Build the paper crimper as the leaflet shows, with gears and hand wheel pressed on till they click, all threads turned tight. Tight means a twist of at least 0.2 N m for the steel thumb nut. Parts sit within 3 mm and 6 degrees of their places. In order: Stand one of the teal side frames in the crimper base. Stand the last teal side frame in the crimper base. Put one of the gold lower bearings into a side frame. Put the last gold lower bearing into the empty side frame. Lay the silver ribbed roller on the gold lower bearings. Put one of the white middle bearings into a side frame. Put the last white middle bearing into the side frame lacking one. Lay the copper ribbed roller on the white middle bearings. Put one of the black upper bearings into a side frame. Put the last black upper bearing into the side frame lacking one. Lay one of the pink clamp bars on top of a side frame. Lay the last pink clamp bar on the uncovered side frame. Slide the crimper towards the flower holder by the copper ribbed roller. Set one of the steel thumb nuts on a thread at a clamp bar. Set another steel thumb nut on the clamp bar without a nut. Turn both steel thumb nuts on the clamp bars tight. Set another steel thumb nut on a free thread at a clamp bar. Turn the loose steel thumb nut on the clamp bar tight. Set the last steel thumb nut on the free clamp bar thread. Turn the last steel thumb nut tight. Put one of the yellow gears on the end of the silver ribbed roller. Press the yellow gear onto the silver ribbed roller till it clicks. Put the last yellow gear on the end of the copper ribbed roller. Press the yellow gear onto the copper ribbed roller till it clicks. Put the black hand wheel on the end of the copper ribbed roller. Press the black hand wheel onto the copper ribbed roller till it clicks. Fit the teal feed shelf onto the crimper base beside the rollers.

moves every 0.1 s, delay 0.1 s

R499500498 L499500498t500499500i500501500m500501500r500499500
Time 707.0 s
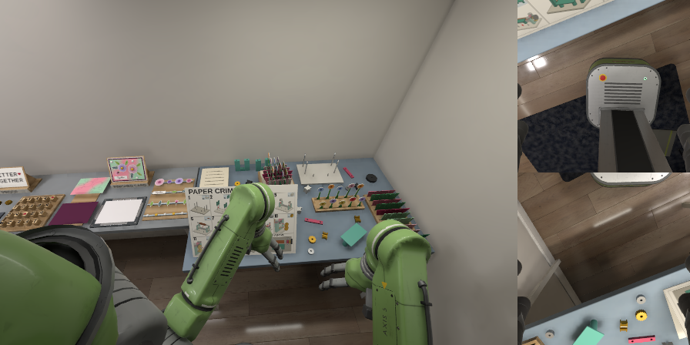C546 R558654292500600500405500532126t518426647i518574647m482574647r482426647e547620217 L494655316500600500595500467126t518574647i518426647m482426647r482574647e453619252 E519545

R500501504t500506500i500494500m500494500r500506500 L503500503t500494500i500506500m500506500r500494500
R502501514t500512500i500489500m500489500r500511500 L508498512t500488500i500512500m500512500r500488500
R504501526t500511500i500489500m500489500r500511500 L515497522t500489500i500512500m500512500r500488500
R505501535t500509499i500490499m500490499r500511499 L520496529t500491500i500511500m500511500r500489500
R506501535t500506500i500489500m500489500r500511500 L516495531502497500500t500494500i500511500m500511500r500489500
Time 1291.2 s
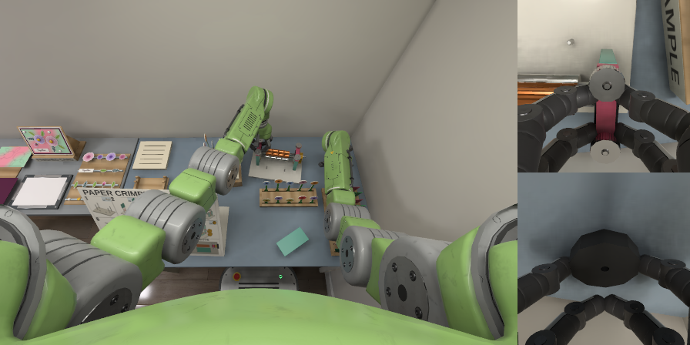C562 R591708371543588519461500592047t518470646i518533646m482506646r482495645e553636284 L498688379500600499401501516008t519514645i518490645m482489645r482514646e472611308 E500562

Rt500513497i500479495m500484492r500515492 Lt500465479i499546458m499546457r499452464
Rt500512497i500482496m500486493r500513493
Rt500507498i500488498m500492496r500508496
Rt500506499i500491498m500494497r500506497
R499498498
R499490499
R498482499
R494477499500502502500
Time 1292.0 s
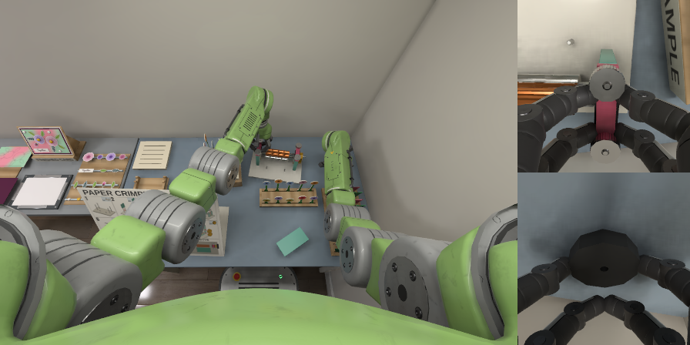C562 R591706370543588519461500592048t518469647i518533646m482506646r482494645e553636283 L498688379500600499401500516008t519514645i518490645m482489645r482515646e471611308 E500562

R487476497499506506500
R473474496498513514500i500490499m500492497r500507497
R461473494497519521500t500509498i500487498m500490496r500509496 Li499546458m499546457r499452465
R456472495497523526500t500511498i500485497m500489495r500511495
R456473497497524529500t500512497i500483496m500487493r500513494
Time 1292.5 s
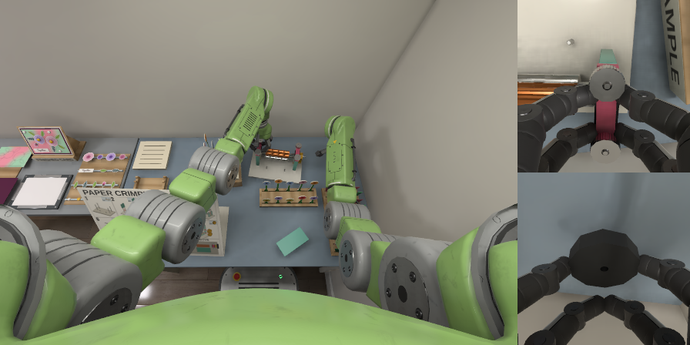C562 R578693368524597509481495598047t518469647i518532646m482506646r482494645e553633286 L498688379500600499401500516008t519514645i518490645m482489645r482515646e471611308 E500562

R460475499497521527500t500513496i500481495m500485492r500515492
R467479501497517522500t500515496i500479494m500483491r500517491
R477488501498512516500
R485497500498507511500i500479495
R492510499499504506500t500512497i500482496m500487493r500514493
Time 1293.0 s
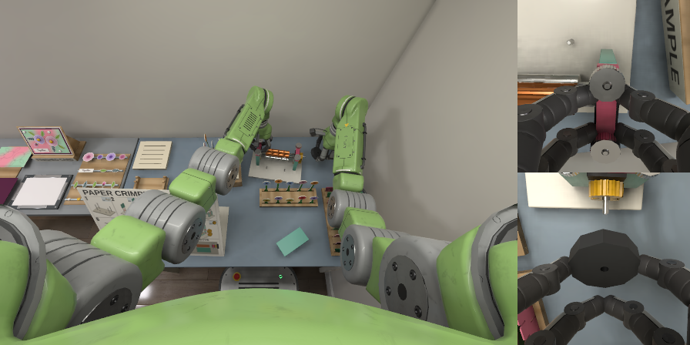C562 R561684368489599503512498599046t518470646i518532646m482505645r482495645e555630290 L498688379500600499401500516008t519514645i518490645m482489645r482515646e471611308 E500562

R497519499t500507499i500489498m500492497r500508497
R499519499i500490498m500493497r500507497
R499512499t500509498i500488498m500491496r500509496
R499506499t500508498i500490498m500493497r500507497 Lt500466479i499546457m499547457r499452465
Rt500507498i500491498m500494497r500506497
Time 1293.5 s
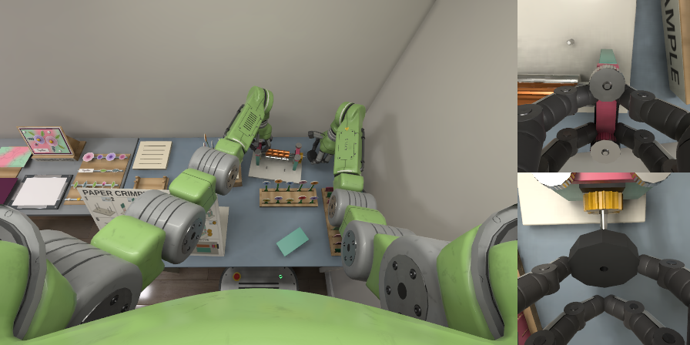C562 R560691369484599502516500599047t518469647i518532646m482506646r482494645e555631291 L498688379500600499401500516008t519514645i518491645m482490645r482515646e471611308 E500562

hold
hold
R496501499t500506499i500492499m500495498r500505498
R493503500t500505499
R493505500i500493499m500496498r500504498
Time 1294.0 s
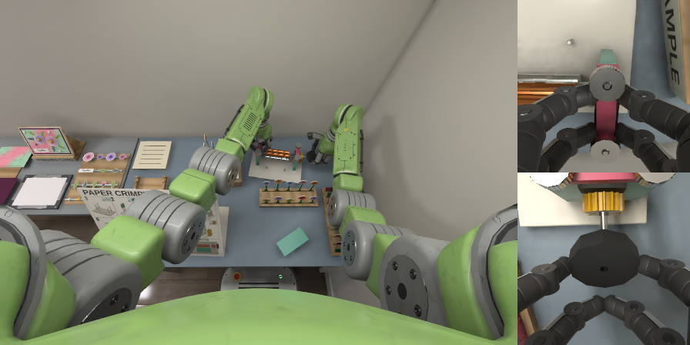C562 R559693369484599503516500599048t518469647i518533646m482506646r482494645e555631291 L498688379500600499401500516008t519514645i518491645m482490645r482515646e471611308 E500562

R495506500
R495506499t500504499i500494499 Li499546457m499547456r499452465
R495505499m500497499r500503499 Li499546457m499547456r499452465
R495504499 Li499546457m499546456r499452465
R495503499 Li499546457m499546456r499452465
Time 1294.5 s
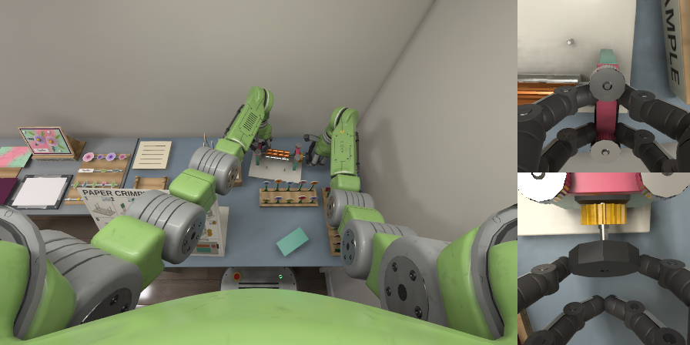C562 R556696369484599503516500599048t518469646i518533647m482506646r482494645e554631291 L498688379500600499401500516008t519514645i518491645m482490645r482515646e471611308 E500562

R494502500 Li499546456m499546456r499452465
R494502500 Li499546456m499547456r499452465
Li499546456m499547456r499452465
Li499546457m499547456r499452466
R503499498 Li499546457m499547456r499452466
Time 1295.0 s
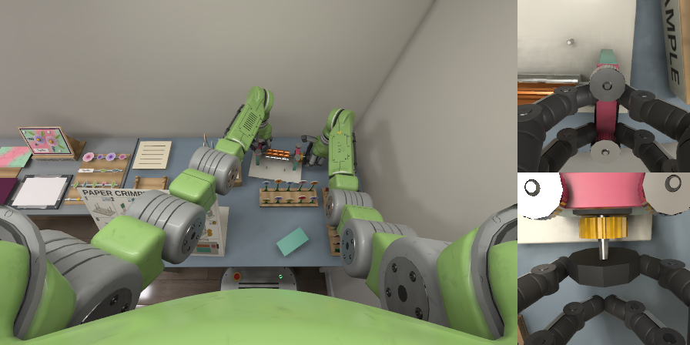C562 R555698370484599503516500599048t518469646i518533647m482507646r482493646e553631291 L498688379500600499401500516008t519514645i518491645m482490645r482515646e471611308 E500562

R506498497 Li499546457m499547456r499452466
R505492498 Lt500466480i499546457m499547456r499452466
R502486499 Li499546457m499547456r499452466
R499489499 Li499546457m499547456r499452466
R497495498 Li499546457m499547456r499452466
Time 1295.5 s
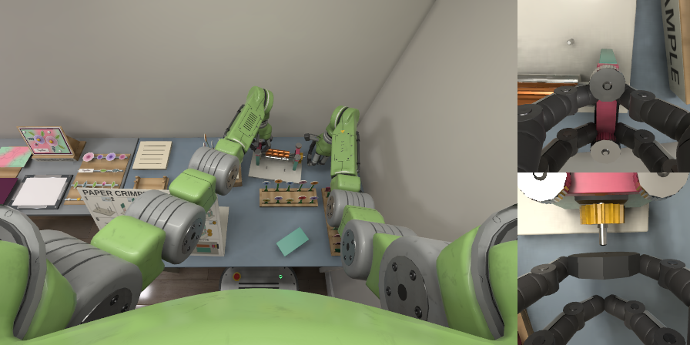C562 R557695369484599503516500599048t518469646i518533647m482507646r482493646e554631291 L498688379500600499401500516008t519514645i518491645m482490645r482515646e471611308 E500562

R497498499 Li499546457m499547456r499452466
Li499546457m499547456r499452466
Li499546457m499547456r499452466
Li499546457m499547456r499452466
Rt500505499i500492499m500495498r500505498 Lt500468482i499544460m499544461r499455469
R497498499t500507499i500489498m500492497r500508497 Lt500473487i499539468m499539469r498461477
R495497500500499499500t500508499 Lt500478490i498535474m498534475r498467483
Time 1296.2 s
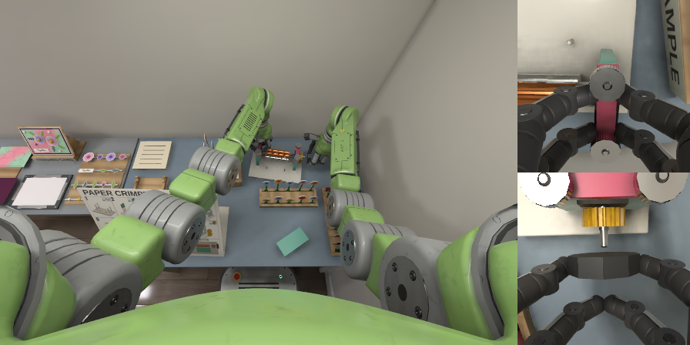C562 R556694369484599503516500599048t518469646i518533647m482506646r482494645e554631291 L498688379500600499401500516008t519514646i518491645m482490645r482515646e471611308 E500562

R495497500m500492496r500508496 Lt500481492i498532478m498531478r498470486
R495498499500500500500t500508498 Lt500483493i498529480m498529481r498473488
R496499499i500488497 Lt500484494i498527482m498527483r498475490
R496499499 Lt500485494i498526483m498526483r498477490
R495498500 Lt500486495i498525484m498525484r498478491
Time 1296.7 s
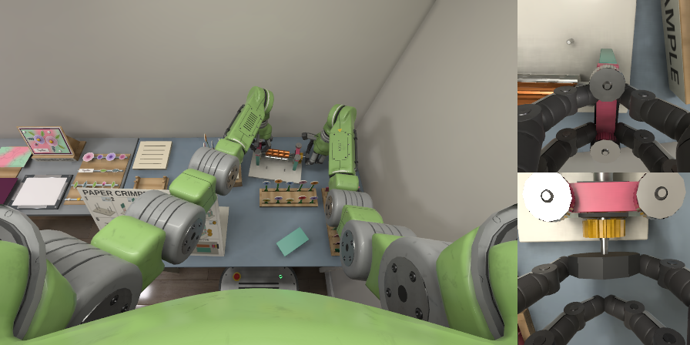C562 R554694370485599502515500599047t518469647i518532646m482506645r482494645e553631291 L498688379500600500401500516008t519515646i518490645m482489645r482515646e472611307 E500562

R495498500 Li498524485m498524485r498479492
R495498499 Lt500487495i498524485m498524486r498480492
R495498499 Li498523486m498524486r498480492
Li498523486m498523486r498481492
Lt500488496i498523487m498523487r498481493
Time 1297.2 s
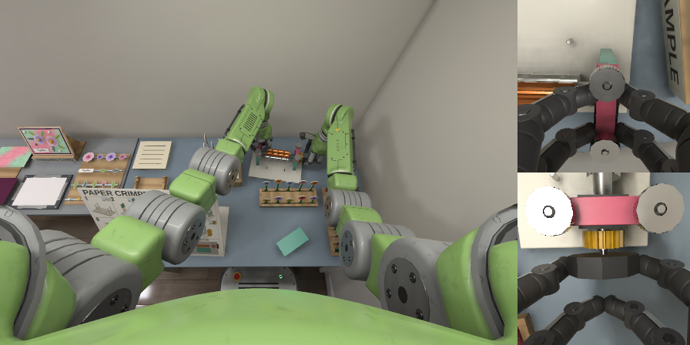C562 R552694370485599502515500599047t518469647i518532646m482506645r482494645e552631291 L498688379500600500401500516009t519515646i518490645m482488645r482515646e472611307 E500562

Ri500489498r500508497 Li498523487m498523487r498481493
Li498523487m498523487r498481493
Li498523487m498523487r498481493
Li498523487m498523487r498481493
R499499499t500506499i500492499m500494498r500506498 Li498522487m498523487r498481493
Rt500502499i500497499m500498499r500502499 Li498522487m498523487r498481493
Rt500499500i500501500m500501500r500499500 Li498522487m498523487r498481493
Rt500499500i500501500m500501500 Li498522487m498523487r498481493
Rt500498500i500502500m500502500r500498500 Li498522487m498523487r498481493
Rt500498500i500502500m500502500r500498500 Li498522487m498523487r498481493
Rt500495500i500505500m500507500r500492500 Li498522487m498523487r498481492
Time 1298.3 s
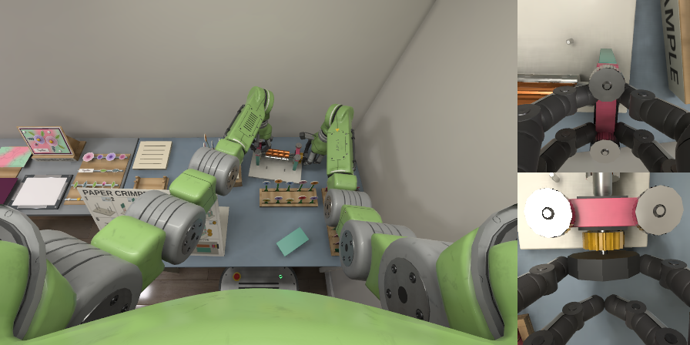C562 R553694370485599502515500599052t518467647i518535646m482508646r482492646e553631291 L498688379500600500401500516009t519515646i518490645m482488645r482515647e472611307 E500562

Rt500490500i500510500m500519501r500481501 Li498522487m498523487r498481492
Rt500489500i500512500m500527501r500473501 Li498522487m498523487r498481492
Rt500493500i500508500m500524501r500476501 Li498522487m498523487r498481492
Rt500499500i500502500m500516500r500484500 Li498522487m498523487r498481492
Rt500503500i500498500 Li498522487m498523487r498481492
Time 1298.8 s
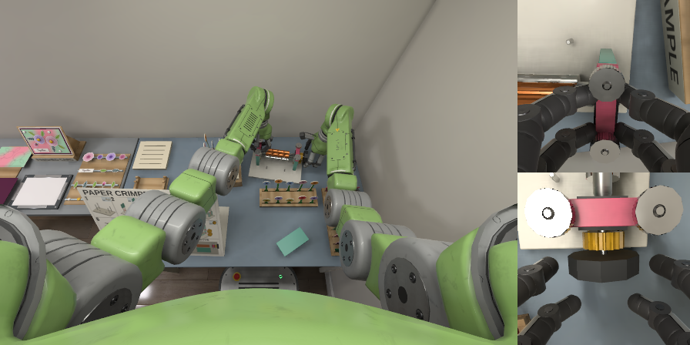C562 R553694370485599502515500599075t518455647i518546647m482534647r482466647e553631291 L498688379500600500401500516009t519515646i518490645m482488645r482515646e472611307 E500562

Rt500504500i500496500 Li498522487m498523487r498481492
Rt500504500i500495500 Li498522487m498523487r498481492
Ri500495500 Li498522487m498523487r498481492
R502499498 Li498522487m498523487r498481492
R506499498 Li498522487m498523487r498481492
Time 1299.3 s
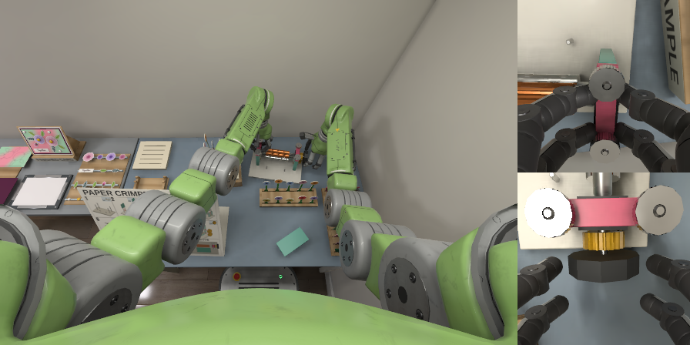C562 R553694370485599502515500599065t518460647i518541647m482539647r482461647e553631291 L498688379500600500401500516009t519515646i518490645m482488645r482515646e472611307 E500562

R508499498 Li498522487m498523487r498481492
R508500498 Li498522487m498523487r498481492
Li498522487m498523487r498481492
R501499499 Li498522487m498523487r498481492
Li498522487m498523487r498481492
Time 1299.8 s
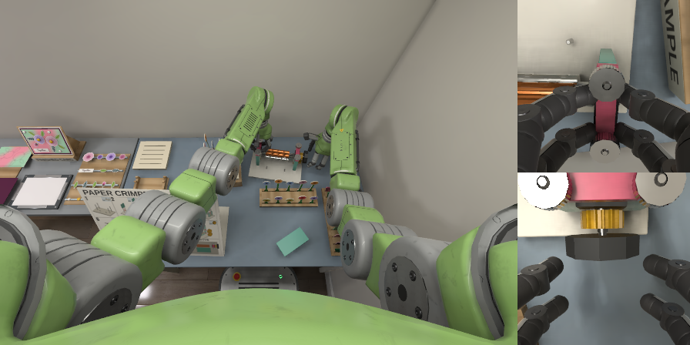C562 R556694370484599502515500599063t518460647i518540647m482539647r482461647e554631291 L498688379500600500401500516009t519515646i518490645m482488645r482515646e472611307 E500562

Li498522487m498523487r498481492
Rt500503500i500497500m500497500r500503500 Lt500484493i498529482m498529481r498476489
Rt500508500i500492500m500492500r500508500 Lt500472485i499541468m499542467r499460476
Rt500512500i500488500m500488500r500512500 Lt500466479i499547457m499547457r499453466
Rt500512500i500488500m500488500r500512500 Lt500466478i499547456m499547456r499453465
Rt500512500i500488500m500488500r500512500 Li499546458m499547456r499453465
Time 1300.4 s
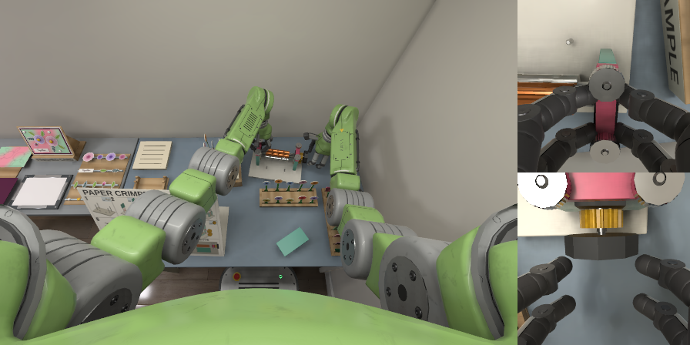C562 R556694370485599502515500599042t518472647i518529647m482529647r482471647e554631291 L498688379500600500401500516008t519514646i518490645m482489645r482514646e472611307 E500562

Rt500505498i500493498m500493498r500507498 Lt500466479i499546458m499547456r499453465
Rt500518494i500475491m500475491r500525491
Rt500502500i500497500m500497500r500503500
Rt500510497i500486495m500485495r500515495
Rt500494503i500509504m500509504r500491504
